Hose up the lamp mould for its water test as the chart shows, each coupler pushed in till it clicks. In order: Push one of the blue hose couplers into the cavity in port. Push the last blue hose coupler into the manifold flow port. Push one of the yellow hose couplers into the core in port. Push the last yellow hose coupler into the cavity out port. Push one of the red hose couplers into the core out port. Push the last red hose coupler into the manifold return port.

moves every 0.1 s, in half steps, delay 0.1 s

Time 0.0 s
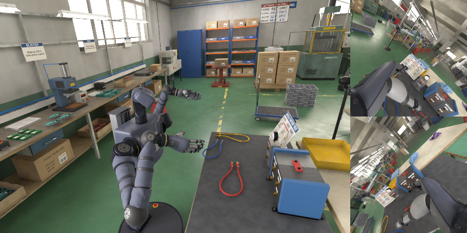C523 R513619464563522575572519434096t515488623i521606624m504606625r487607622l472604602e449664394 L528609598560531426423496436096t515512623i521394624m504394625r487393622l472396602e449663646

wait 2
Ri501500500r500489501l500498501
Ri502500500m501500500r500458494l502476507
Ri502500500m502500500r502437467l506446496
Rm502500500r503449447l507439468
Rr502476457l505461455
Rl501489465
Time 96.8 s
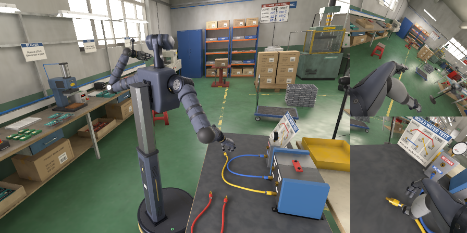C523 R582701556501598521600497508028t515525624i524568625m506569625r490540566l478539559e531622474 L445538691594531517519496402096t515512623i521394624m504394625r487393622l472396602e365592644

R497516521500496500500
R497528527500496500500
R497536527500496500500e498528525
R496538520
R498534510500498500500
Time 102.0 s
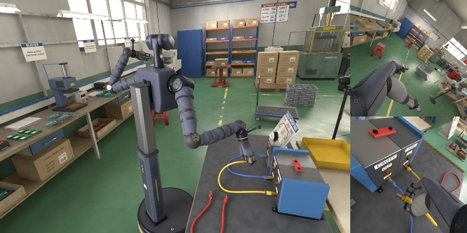C523 R601680493524594524499525403013t516535623i524563625m507563624r490543556l478542551e515630478 L445539691594531517519496402096t515512623i521394624m504394625r487393622l472396602e365592644

R527508464518532500500
R533508468513530500500
R539508474509528498500
R540508482506520498500t503518494
R536508487504512499500t503516495
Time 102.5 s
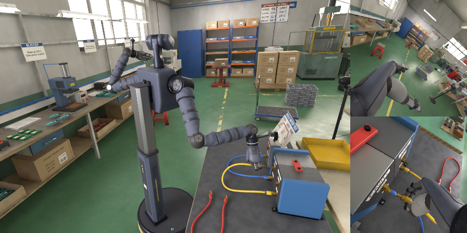C523 R610683484531590530473539412013t515535623i523563625m506563624r490543556l478542551e522633482 L445538691594531517519496402096t515512623i521394624m504394625r487393622l472396602e365592645

R525504492t503518493m500491496
R512500495t503516494m500492497
hold
R500498500
R501500502
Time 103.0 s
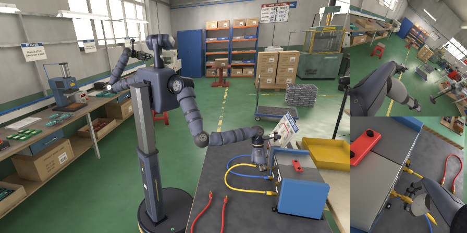C523 R616684482533589530468541414013t516535623i523563625m506563624r490543556l478542551e527633484 L445538691594531517519496402096t515512623i521394624m504394625r487393622l472396602e365592645

hold
R500500500
hold
hold
R500500500499496498500
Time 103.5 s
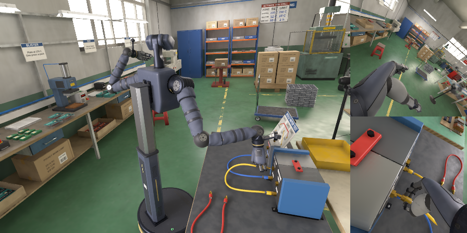C523 R616684482533589530468541414013t516535623i523563625m506563624r490543556l478542551e527633484 L445538691594531517519496402096t515512623i521394624m504394625r487393622l472396602e365592645

R503500500497492497500
R503500500499488496500
R503498500500488497500
R504498499e501492492
R506500498
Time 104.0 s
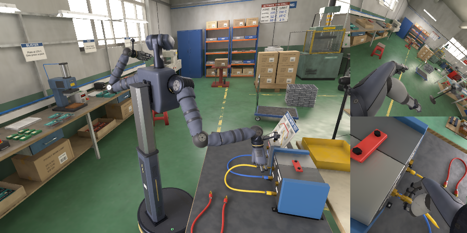C523 R616684482533589532477541412013t516535623i523563625m506563624r490543556l478542551e526633483 L445538691594531517519496402096t515512623i521394624m504394625r487393622l472396602e365592645

R507500496
R509498498
R507498499
R504500499499500498500
R504498499
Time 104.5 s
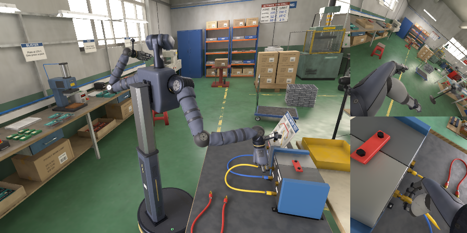C523 R618684482533589532476541412013t516535623i523563625m506563624r490543556l478542551e527632482 L445538691594531517519496402096t515512623i521394624m504394625r487393622l472396602e365592645

Rt502519493i498489496m500491496
Rt503522491i498487495m499489495
Rt503525489i498486495m499488494
hold
Rt504526489i498484495m500486495
R506500498
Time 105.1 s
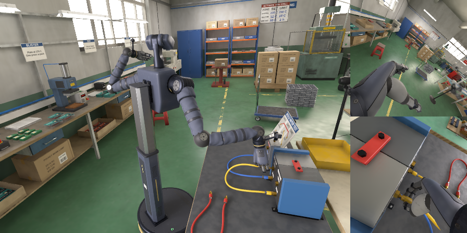C523 R618684482533589532477540412012t515535623i523563625m506563624r490543556l478542551e527632483 L445538691594531517519496402096t515512623i521394624m504394625r487393622l472396602e365592645

R510500496
R513498497
R514498498
R514500498
R511500498
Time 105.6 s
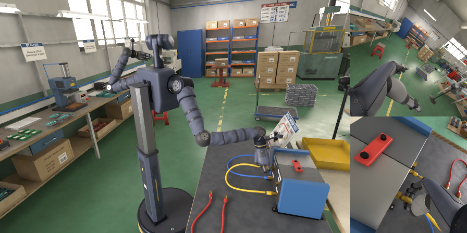C523 R620684481533589532476540412012t515535623i523562625m506562625r490543556l478542551e529632483 L444538691594531517519496402096t515512623i521394624m504394625r487393622l472396602e365592645

hold
hold
hold
hold
R506500500502502499500t504520492i499488496m499489495
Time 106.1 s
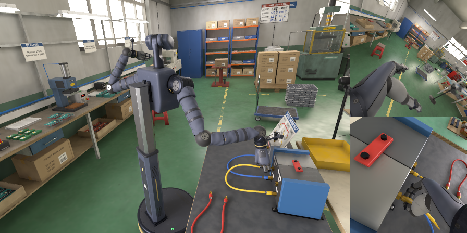C523 R620684481533589532476540412012t514535623i523562625m506562625r490543556l478542551e530631483 L444539691594530517519496402096t515512623i521394624m504394625r487393622l472396602e365592645

R501500502502506499500t501507498i500496499m500496499
R494502502499512498500t500499500i500501500m500501500
R485504505499518498500t500498500i500502500m500502500
R475506508500524500500t500497500i499503500m500503500
R467506508500528500500i499503500
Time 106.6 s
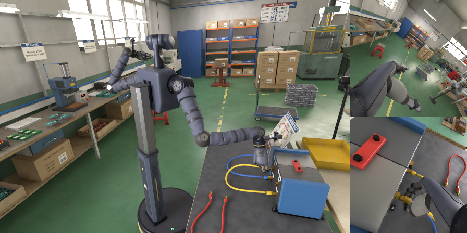C523 R618684481537588528468541415017t514532623i523564625m506565625r490543556l478542551e528633484 L445538691594531517519496402096t515512623i521394624m504394625r487393622l472396602e365592644

R471504506499524498500i500501500
R480504504499518498500
R491502502t500498500i501500500r500498502l500499501
R498502501t500497501r500499504l500499503
Rt501497501r500498507l500500505
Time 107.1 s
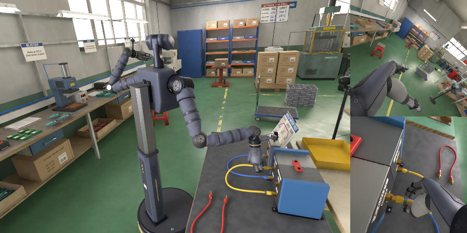C523 R613685482542588521455541421021t514530623i523566625m506566625r490542557l478541551e525637487 L445538691594531517519496402096t515512623i521394624m504394625r487393622l472396602e365592644

Rl500499504
Rt501503500i501496500m500496500r500499506l501498506
Rt500505500i501495500m500495500
Ri500495500m500495500
R500500500t500504500i500494500m500495500
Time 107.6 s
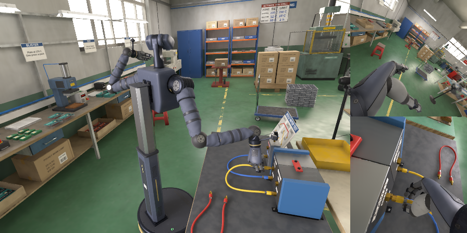C523 R613685482542588521455541420016t515531624i524562626m506562625r490541565l479539559e525637487 L445539691594531517519496402096t515512623i521394624m504394625r487393622l472396602e365592645

Rt500504500i500494500m500495500
Rt500499500i500494500m500495500
Rt500498500i500494500m500495500
Ri500499500m500494500
Rm500494499
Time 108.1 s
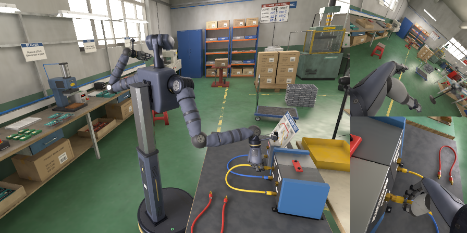C523 R613685482542588521455540420010t515530625i524555626m506556626r490541566l479539560e524637487 L445538691594531517519496402096t515512623i521394624m504394625r487393622l472396602e365592645

Rm500493499
Rt500503500i500498500m500497499
Rt501514496i498493497m500493496r500500499l500501499
Rt503526491i497487495m499488493r500500497l500500498
Rt504534486i496484493m498483490l501500497
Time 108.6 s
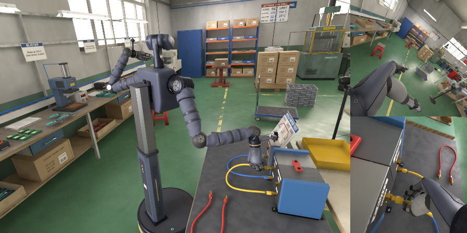C523 R613685482542588521455541420008t515531625i524553625m507554626r490541565l479539559e524637487 L445538691594531517519496402096t515512623i521394624m504394625r487393622l472396602e365592645

Rr500500497l501500497
Rr500500497
Rl501500498
R503502500i496484493r500500497l500500498
R507500499t503533486m497483491l500500498
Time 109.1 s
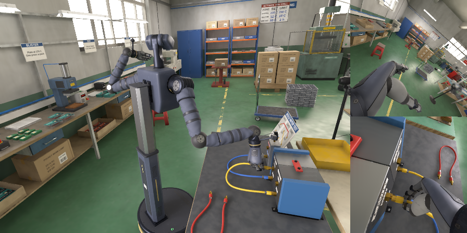C523 R613685482542588521455541420006t515532624i523553625m508553625r490540561l479539555e524637487 L444539691594531517519496402096t515512623i521394624m504394625r487393622l472396602e365592644

R510500496r500501497l500500498
R515500495l500501498
R520500493i503483493r500501498
R525500492l500501499e521492497
R529500491r499501498l500501499e523490496
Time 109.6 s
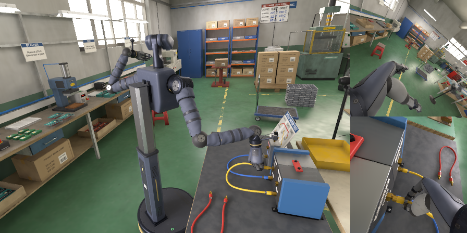C523 R614685482541589522455540420006t514532624i516554625m506553626r490541557l479540552e526636488 L444539692594530517519496402096t515512623i521394624m504394625r487393622l472396602e365592644

R532500491
R531502489
hold
R515502495
R503500500
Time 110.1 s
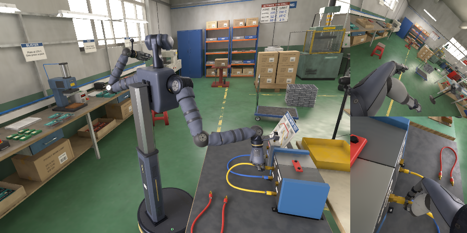C523 R615685481541589522455540420006t512532624i517554626m506553626r490542556l478541551e528635487 L443539692594530517519496402096t515512623i521394624m504394625r487393622l472396602e365592645

R494502502
R487502506
R487502506501502502500
hold
hold
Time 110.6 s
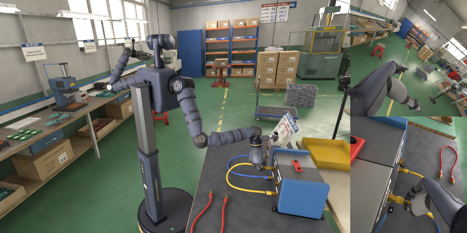C523 R615685482542588521455541421006t513532624i517554626m506553626r490542556l478541551e525636487 L445538691594531517519496402096t515512623i521394624m504394625r487393622l472396602e365592644

R493502504t505532487r500501500l500501500
R494500502t504524491i503488495m499490494r500500501l500500501
R496500501t503507498i506502499m500504498r500499506l500499503
R499498498t502495500i505513500m500514500l501498507
Rt502492500i502515500m500514499r500499508l501499504
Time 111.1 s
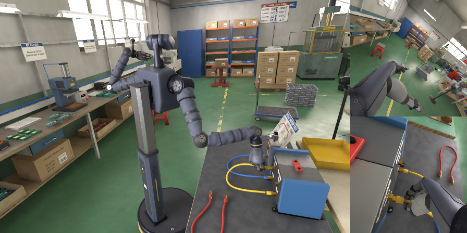C523 R615685482542588521455541421009t513533624i522556625m506557626r490541559l478540553e526636487 L445538691594531517519496402096t515512623i521394624m504394625r487393622l472396602e365592644

R496492498t501490501i502513500m500512500r500499505
R486480496498496501500t500495501i501505500m500504500l500500502
R475466493497490503500t500499500
R464454489490476504500i500499500r500500501
R453450485482466507500m500499500l501500501
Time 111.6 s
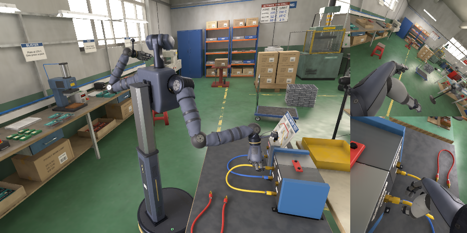C523 R611679480540589522458539418030t515525625i524569626m506569625r490540566l478539558e523635485 L445538691594531517519496402096t515512623i521394624m504394625r487393622l472396602e365592644

R452460484474462509500e458462449
R455476481467460510500
R458488478461462510500l500500501
R456494477457464508500
R453498477457464505500
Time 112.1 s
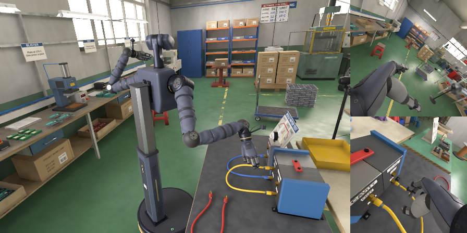C523 R598672475527596506489509401028t515525624i524569625m506568625r490540566l479539559e512626473 L445538691594531517519496402096t515512623i521394624m504394625r487393622l472396602e365592644

R448502474457462503500e449450462
R441504466459462504500e440442462
R433504460463460506500e422448475
R423508453470456508500e390458495
R415512447478452511500e364460511
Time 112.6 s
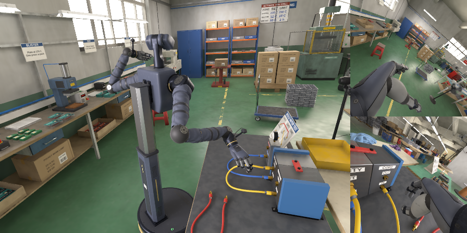C523 R583672465525595479525473407028t515525624i524569625m506568625r490540566l478539560e497613464 L445538691594531517519496402096t515512623i521394624m504394625r487393622l472396602e365592644

R412524441491450511500e358456528
R415534441503448513500e358474556
R424544446515452514500e384496568
R441546456522458510500e425508557
R459542464522464507500e462506533
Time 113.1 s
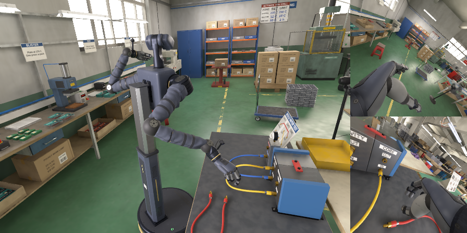C523 R561681451521597490566478428028t515525624i524569625m506568625r490540566l478539560e463605473 L444539691594530517519496402096t515512623i521394624m504394625r487393622l472396602e365592644

R471536472518472506500e488504513
R476532478515476505500e502500499
R480532483514478507500e509500492
R481530484514478507500e515498487
R484532490511474506500e521498482
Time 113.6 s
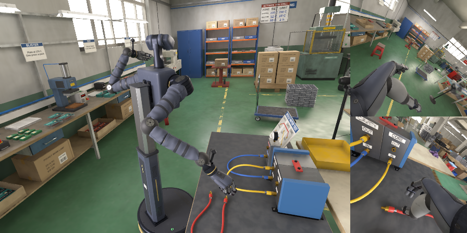C523 R553690445515598510583493444028t515525624i524569625m506568625r490540566l478539560e459606476 L445538691594531517519496402096t515512623i521394624m504394625r487393622l472396602e365592645

R486536493510472505500e526498481
R493536498507474502500e522516494
R500532503502480499500e513542518
R502524506499486498500e504546526
R500514506e501532520
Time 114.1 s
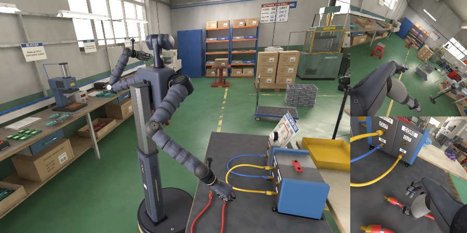C523 R551699444510598518593498463028t515525624i524569625m506568625r490540566l478539560e465609474 L445538691594531517519496402096t515512623i521394624m504394625r487393622l472396602e365592644

R500506503e499516511
Re501506504
R500502500
hold
hold
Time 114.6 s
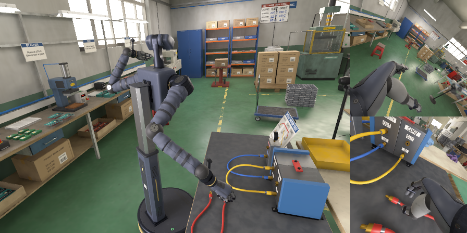C523 R551701445509598518593498464028t515525624i524569625m506568625r490540566l478539560e465614477 L445538691594531517519496402096t515512623i521394624m504394625r487393622l472396602e365592645

hold
R505506512e501510507
R511516522e504516510
R516526528e509520511
R516534528500502500500
R510538521
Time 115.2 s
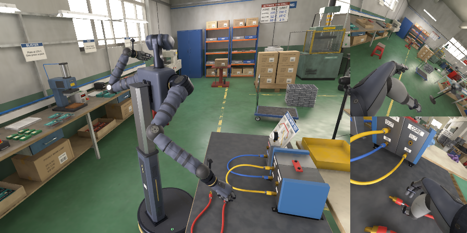C523 R553704449510598518593498464028t515525624i524569625m506568625r490540566l478539560e466617479 L445538691594531517519496402096t515512623i521394624m504394625r487393622l472396602e365592644

R505536512
R502530506
R501522502
R500512500
R499506498
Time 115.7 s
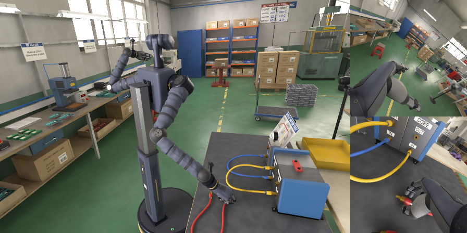C523 R554712452510598518593498464028t515525624i524569625m506568625r490540566l478539560e469622482 L445538691594531517519496402096t515512623i521394624m504394625r487393622l472396602e365592644

hold
R500504500
hold
hold
Rt500504500i500495500m500497501
Rm500496501
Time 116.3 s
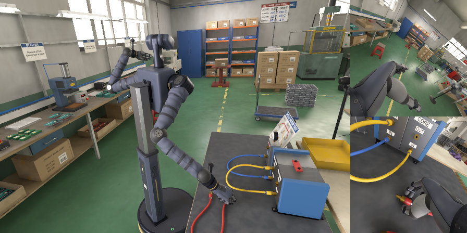C523 R555713452510598518593497463028t515525624i524569625m506568625r490540566l478539560e469623482 L445539692594531517519496402096t515512623i521394624m504394625r487393622l472396602e365592644

Rt500504500i500495500
Rt500504500i500495500m500495500
Rt500504500i500496500m500494500
R496506501t500507498i499497499m499495498r500500499
Rt502522492i498489496m499488495r500500497l500500498
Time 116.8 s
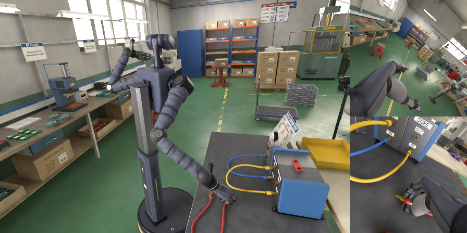C523 R555712451510598517593497463018t515530624i524561626m507565626r490540566l478539560e469623482 L445539692594531517519496402096t515512623i521394624m504394625r487393622l472396602e365592644

Rt504534484i497483492m499482491l501500497
Ri497481492r500500497
Rt504533484i497480491r500500497l501501497
Rt504532485i497481492r500500497
Rt504530486i497482493r500500497l500500498
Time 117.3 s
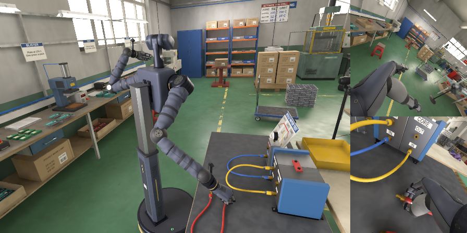C523 R555713451510598518593497463012t515534623i523561625m508562624r490540562l479540556e469623482 L445539691594531517519496402096t515512623i521394624m504394625r487393622l472396602e365592644

Rt503528487i498483493m498486494r500500497l500500498
R498500501t503526489i498484494m498488495l500500498
R498480501501504502500i498484494r500501497l500501498
R500458500503512503500l500501498
R506440500501522504500t502519492i499487495m499491496r500501498l500501498e471480504
